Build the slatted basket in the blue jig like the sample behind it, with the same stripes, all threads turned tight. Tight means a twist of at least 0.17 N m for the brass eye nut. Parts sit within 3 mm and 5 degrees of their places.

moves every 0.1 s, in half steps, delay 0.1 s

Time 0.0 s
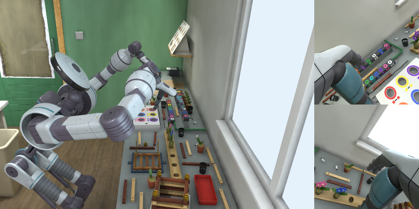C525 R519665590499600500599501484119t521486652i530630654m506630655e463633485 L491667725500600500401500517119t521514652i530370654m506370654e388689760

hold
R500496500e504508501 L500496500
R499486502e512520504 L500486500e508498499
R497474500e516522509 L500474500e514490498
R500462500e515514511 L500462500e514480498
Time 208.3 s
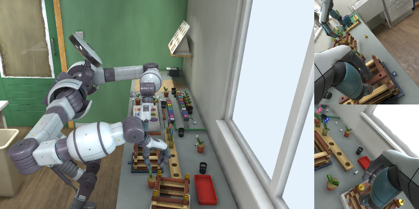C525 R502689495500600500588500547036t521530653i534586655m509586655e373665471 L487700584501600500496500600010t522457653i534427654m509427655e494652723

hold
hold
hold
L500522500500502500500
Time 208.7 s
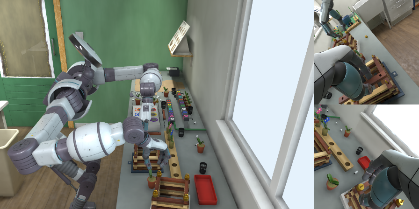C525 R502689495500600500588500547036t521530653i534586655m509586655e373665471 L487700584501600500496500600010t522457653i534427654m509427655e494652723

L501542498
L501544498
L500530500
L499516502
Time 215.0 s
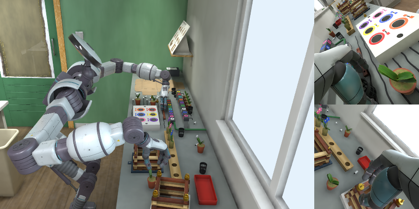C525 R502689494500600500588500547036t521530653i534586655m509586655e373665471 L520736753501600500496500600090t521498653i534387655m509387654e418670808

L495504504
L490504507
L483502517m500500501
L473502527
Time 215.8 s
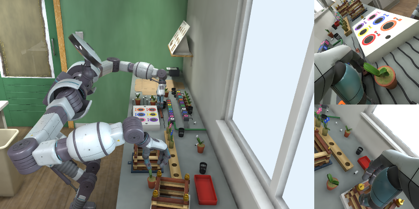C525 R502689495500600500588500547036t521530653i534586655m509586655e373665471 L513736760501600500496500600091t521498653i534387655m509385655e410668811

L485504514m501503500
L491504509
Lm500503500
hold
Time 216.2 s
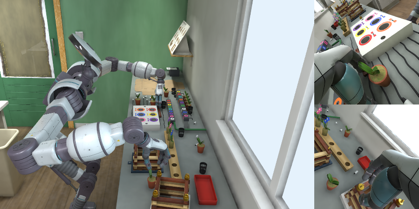C525 R502689494500600500588500547036t521530653i534586655m509586655e373665471 L510736762501600500496500600091t521498653i534387655m509386655e407668812

hold
hold
L500476500
L500448500t500496500i500503500m499500500
L500412500t500492500i500506500m500499500
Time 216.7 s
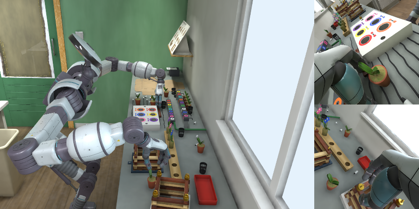C525 R502690495500600500588500547036t521530653i534586655m509586655e373665471 L510734762500600500496500600090t521498653i534387655m509388655e407667812

L500392500502498501500t500490500i500509500
L501392496502490501500t500489500i500510500
L501414491502478501500t500489500i500511500
L501452486500462500500t500490500i500511500
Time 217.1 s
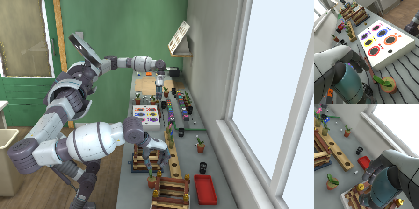C525 R502689494500600500588500547036t521530653i534586655m509586655e373665471 L510713762500600501493499600076t521488653i534396655m509387655e406664813

L501486481498450499500t500491500i500511500
L501504478498444499500t500492500i500511500
L501506478498442499500t500492500i500506500
L501508476498442499500t500492500i500506500
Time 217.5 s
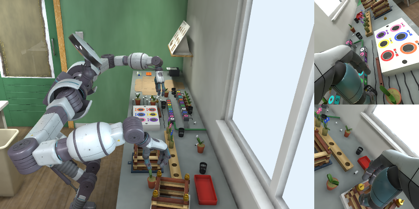C525 R502689495500600500588500547036t521530653i534586655m509586655e373665471 L511707758500600502460499592057t521476653i534410655m509387655e398662814

L501508476498442499500t500501500i500503500m500503500
L502508477498444499500t501494498i499507498m500508499
L502506477498444499500t500500499i500502500m500502500
L502506477500442497500t500498500m500503500
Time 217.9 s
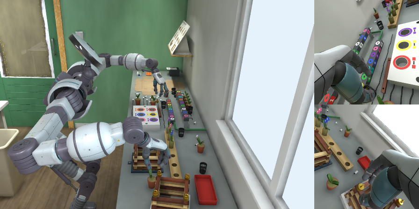C525 R502689495500600500588500547036t521530653i534586655m509586655e373665471 L511709753499600501426499567047t522471653i533417654m509391654e391661815

L502506477500442497500m500505500
L501508476498444499500m500509500
Re501500498 L502508477500446500500t500498501m500510500e514498498
L501506481501454498500t500498500m500511500
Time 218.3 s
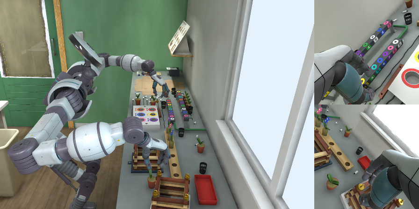C525 R502689495500600500588500547036t521530653i534586655m509586655e373665471 L512710748500600500405500530042t522469653i534417655m509397654e390660816

L502502487501468498500m500511500
L500504493500484500500m500511500
L500502497500494500500t500499500i500501500m500501500
Lt500490498i499505499m500502499
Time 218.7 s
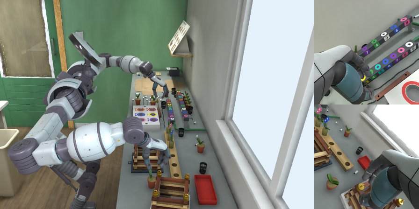C525 R502690494500600500588500547036t521530653i534586655m509586655e373665471 L512710745500600500400500506033t522467653i534417655m509411655e393660815

L500500500t500501500i500499500m500502500
L500508500i500498500m500505500
L500554500t500505501m500504500
L499596502503500500500m500503500
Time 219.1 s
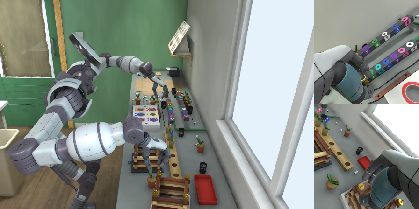C525 R502689495500600500588500547036t521530653i534586655m509586655e373665471 L512711745500600500400500505029t522465653i533418655m509414654e393661815

L499584502
L499544502
L498516499500500500500
L498504499
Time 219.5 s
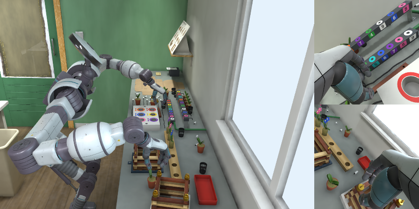C525 R503689495500600500588500547036t521530653i534586655m509586655e373665471 L512726746500600501400500505030t522467653i534417655m509417654e393663815

hold
hold
hold
L500504500
L500508500
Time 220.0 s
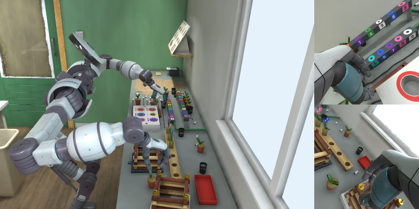C525 R502689495500600500588500547036t521530653i534586655m509586655e373665471 L512727745500600501400500505030t522467653i534417655m509417654e393663815

L500512500
L500512500
L500512500
L500512500
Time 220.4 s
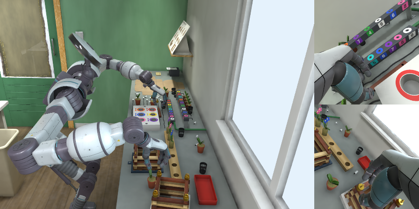C525 R502689495500600500588500547036t521530653i534586655m509586655e373665471 L512729745500600501400500505030t522467653i534417655m509417654e394664815

L500512500
L500512500
L500512500
L500512500
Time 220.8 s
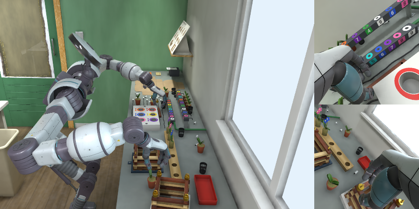C525 R502689495500600500588500547036t521530653i534586655m509586655e373665471 L512732745500600501400500505030t522467653i534417655m509417654e394664815

L500512500
L500512500
L500512500
L500512500
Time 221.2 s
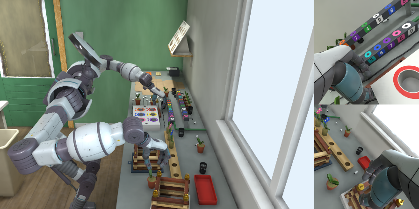C525 R502689495500600500588500547036t521530653i534586655m509586655e373665471 L512734745500600501400500505030t522467653i534417655m509417654e394665815

L500512500
L500512500
L500510500
L500510500
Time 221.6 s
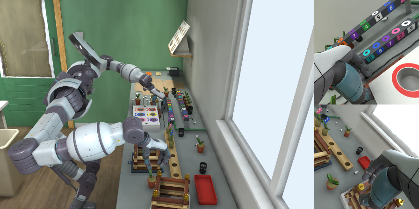C525 R502689495500600500588500547036t521530653i534586655m509586655e373665471 L512737745500600501400500505030t522467653i534417655m509417654e394665815

L500512500e504492501
L500512500e502494501
L500500500e497502500
hold
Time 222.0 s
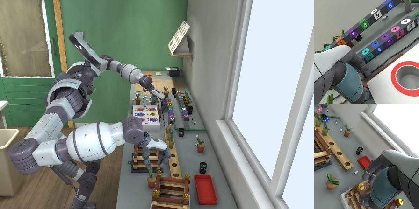C525 R502690494500600500588500547036t521530653i534586655m509586655e373665471 L512738745500600501400500505030t521467653i533417655m509417654e395665815

hold
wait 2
Lt499500500
Lt500499500i500502500m500501500
Lt500495500i500505500m500505500
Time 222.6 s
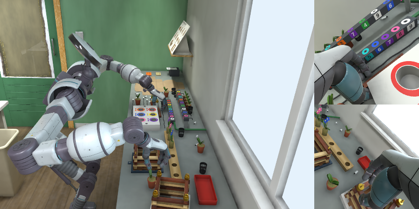C525 R502689495500600500588500547036t521530653i534586655m509586655e373665471 L512738745500600501400500505030t522467653i533417655m509417654e395665815

L500502503i500505500
Lt500495500i500505500m500505500
Lt500496500i500505500m500505500
Lt499496500i500505500m500505500
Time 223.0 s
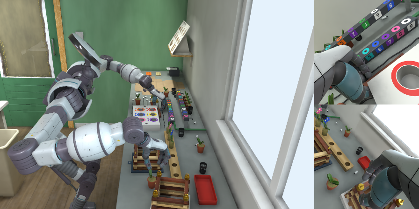C525 R502689494500600500588500547036t521530653i534586655m509586655e373665471 L512738746500600501400500505020t522463653i534423655m509423654e394665815

Lt499495500i500506500m500505500
Lt499500500i500501500m500505500
Lm500505500
Lt500494499i500504499m500501500
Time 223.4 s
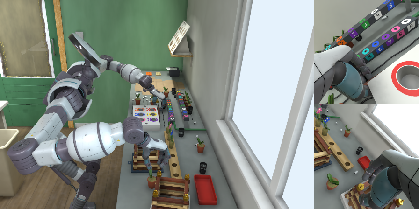C525 R502689494500600500588500547036t521530653i534586655m509586655e373665471 L512738746500600501400500505014t521461654i534426655m509428655e394665815

Lt501484496i499509498m499504498
Lt502476492i498512496m499508495
Lt503474491i497513495m499510494
Lm499511494
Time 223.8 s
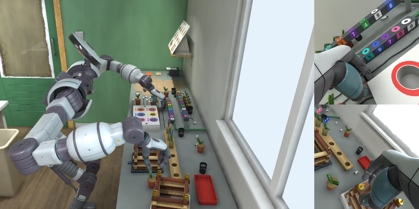C525 R502689495500600500588500547036t521530653i534586655m509586655e373665471 L512738746500600501400500505010t521459653i534428655m509428654e394665815

Lm499511495
L500500500
L500478500
L500448500
L500412500
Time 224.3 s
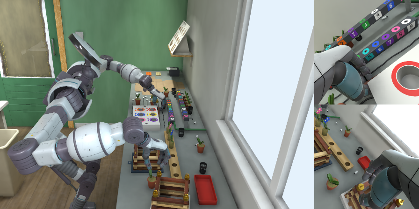C525 R502690495500600500588500547036t521530653i534586655m509586655e373665471 L512737746500600501400500505010t521459653i533428655m509429654e394665815

L500386497
L499388474500506500500
L499408444500514500500
L499446410500520503500
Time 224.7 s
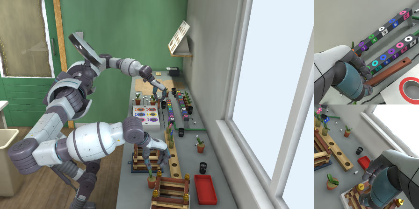C525 R502689495500600500588500547036t521530653i534586655m509586655e373665471 L512716744501600501400501506010t520459653i533428655m509429654e394662815

L497478386500526503500e576508484
L494492372500530500500e583510479
L496492370500530500500e592512473
L493494371499528502500e596516466
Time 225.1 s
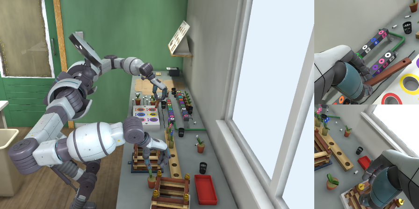C525 R502690495500600500588500547036t521530653i534586655m509586655e373665471 L511708721500600501403500524010t520459653i533428655m509429654e408664812

L494496372499528502500e598516460
L496494373498530499500e599514453
L494494372498530499500e599514446
L494492372497528500500e600512437
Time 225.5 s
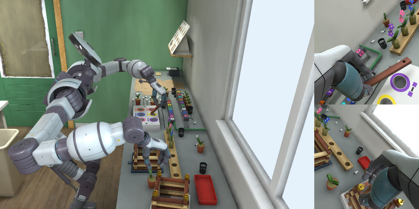C525 R502689495500600500588500547036t521530653i534586655m509586655e373665471 L511707694500600502411500545010t520459653i533428655m509429654e430667804

L494492372497528500500e601510430
L493496374499528502500e599510426
L494492372500530500500e596506419
L494492372498530499500e591506413
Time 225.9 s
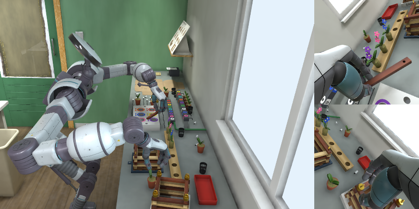C525 R502690495500600500588500547036t521530653i534586655m509586655e373665471 L510705666500600501422499562010t520459653i533428655m509429654e452669789

L494494372498528499500e585506411
L494492372497528500500e580504405
L494492372497528500500e574502398
L494494372498528499500e568502396
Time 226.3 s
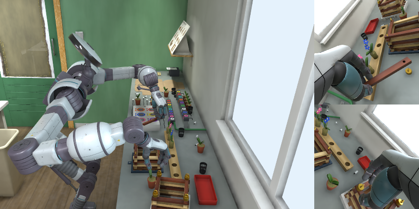C525 R502689495500600500588500547036t521530653i534586655m509586655e373665471 L509704638500600501437499578010t520459653i533428655m509429654e471670769

L493494374498530499500t505476492i498513495e563502387
L493492374500530500500e557502385
L496492373498528499500e549498385
L494492372497528500500e542498385
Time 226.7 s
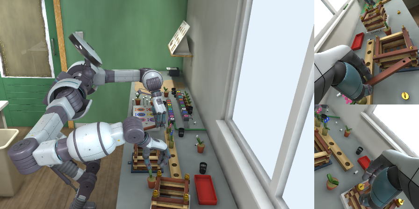C525 R502689495500600500588500547036t521530653i534586655m509586655e373665471 L508703611500600502456499590010t521459653i533428655m509429654e486670745

L494494372497528500500e535498384
L494494372498528499500
L496494373498528499500
L494496372498528499500
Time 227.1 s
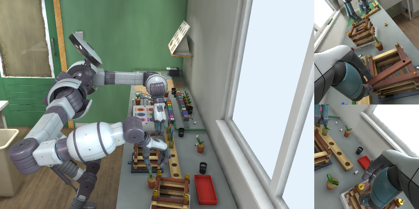C525 R502689495500600500588500547036t521530653i534586655m509586655e373665471 L508701583500600501476499597010t521459653i534428655m509429654e494668719

L494498376498528499500e507498379
L496498398498524499500e501496397
L498496424498516499500e499484427
L500498460497508500500e499482464
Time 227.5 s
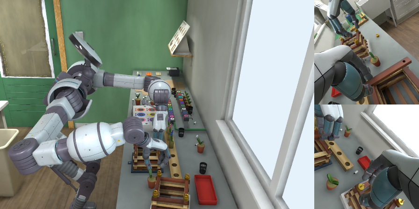C525 R502690494500600500588500547036t521530653i534586655m509586655e373665471 L507700557500600502496498600010t521459653i534428655m509429654e496668693

hold
hold
L500500503498500499500
L500502500
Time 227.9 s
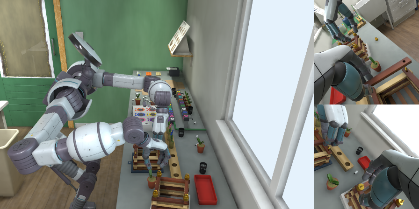C525 R502689495500600500588500547036t521530653i534586655m509586655e373665471 L507700552500600501499499600010t521459653i534428655m509429654e496666688

L500520500
L500542500498498499500
L500544500
L500530500501498498500
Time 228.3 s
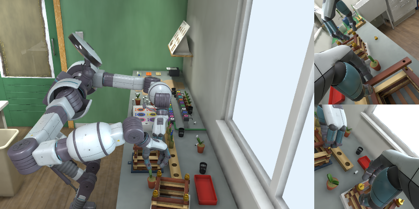C525 R502690494500600500588500547036t521530653i534586655m509586655e373665471 L507704552501600500499500600010t521459653i534428655m509429654e496668689

L500514500
L498506499500500500500
hold
hold
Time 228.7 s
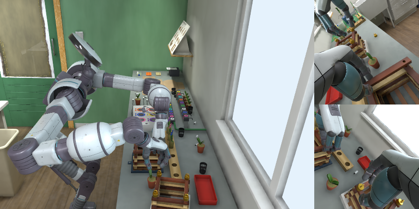C525 R502689494500600500588500547036t521530653i534586655m509586655e373665471 L507709552502600500498500600010t521459653i534428655m509429654e496671689

L502498501
hold
hold
L500498500
hold
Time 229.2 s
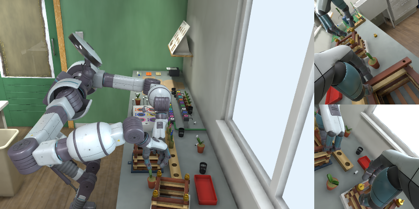C525 R502689495500600500588500547036t521530653i534586655m509586655e373665471 L507709552502600500498500600010t521459653i534428655m509429654e496671689

hold
hold
L500510500501498498500
L500520500504498498500
L500522500
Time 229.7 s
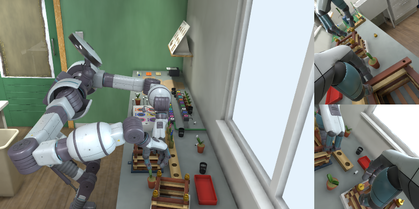C525 R502689495500600500588500547036t521530653i534586655m509586655e373665471 L507709552502600500498500600010t521459653i534428655m509429654e496671689

L500518500
L499512502
hold
hold
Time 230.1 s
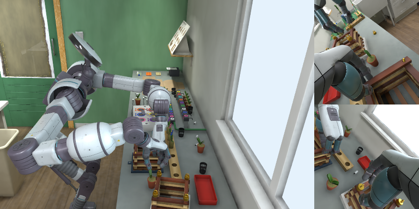C525 R502690494500600500588500547036t521530653i534586655m509586655e373665471 L507713552502600502498498600010t521459653i534428655m509429654e496672688

hold
Rt500495501i499507502m499495497
Rt500482503i496521503m498480483
Rt500468501i494529501m498472464
Rt500465498i491533497m500477453
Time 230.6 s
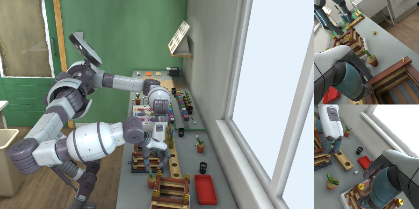C525 R502690494500600500588500547048t521518656i531601658m507572643e373665471 L507713552502600502498498600010t521459653i534428655m509428654e496672688

Rt501474496i493523496m501490460
Ri494513497m501497481
Rm501498492
Rm500499495
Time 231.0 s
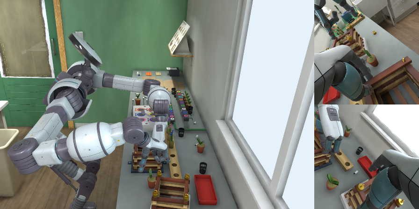C525 R502689494500600500588500547084t522487652i523629653m508555598e373665471 L507713552502600502498498600010t521459653i534428655m509428654e496672688

hold
hold
Ri500497501 Lt505477492
R496500495500496500500t500504501i500489502 L500500500t502489497i499506498m499505498
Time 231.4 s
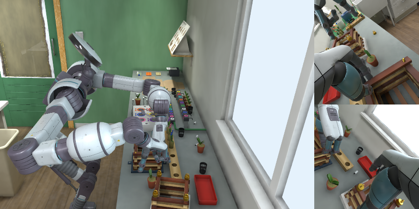C525 R502690494500600500588500547085t522486652i522629652m508554593e373665471 L507713552502600502498498600010t521459653i534428655m509428654e496672688

R493500490500490500500t500507501i500486502 Lt500501500i500499500m500501500
R487500483500484500500t499510501i499486501 Lm500499500
R484500478500480500500t499510500i499489500
R483500475500480500500t500510500i500489500 Lt501500500i500499500m500499500
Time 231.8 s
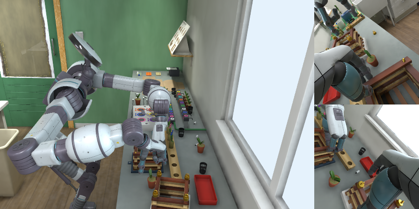C525 R500689492500600500584500554068t522495653i521613655m508554593e373665471 L507713552502600502498498600014t520461654i534427655m509427655e496672688

R483500475500478500500t500510500i501489495 L500496500t500501500i500499500m500499500
R485498477500478500500t500510500i502489489 L500474500t500505500i500494500m500494500e503476500
R482500477499478502500t500510499i502491484 L500450507500498500500t500509499i500491499m500490499
R482500477499478502500t500510493i502492486 L498436536500492500500t501509500i500489500m500489500
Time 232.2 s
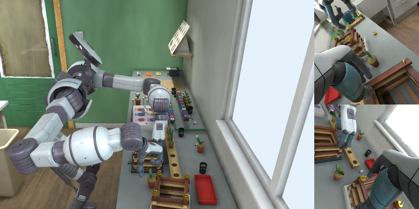C525 R497689487501600500574499567047t521508653i523597646m508554593e372665471 L507709552502600502497498600021t520464653i534423655m509423655e496670688

R482502477500480503500t502512485i502492492 L496440569500486500500t501505500i500493500
R484504478500480503500t502511482i501496497 L496460601498480499500e502476603
R485508479500480500500t501508487i500497499 L493488621499474502500e495488622
R485514479500480500500t500508494i500497500 L493500628499472502500e487496629
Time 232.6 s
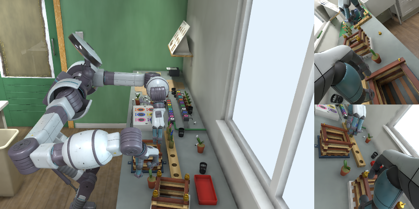C525 R493690481500600500563500578028t524523637i525589635m508554593e373664471 L506699569503600501485499599036t521470653i534414655m509414655e497664702

R484516478499480502500t500502498 L493500628499474502500e479498631
R482520477499480502500t500501499 L491502627502474501500
R484520478499480502500i500499500 L493502628502472501500
R484520478499480502500t500504500 L493502628500472503500e457500620
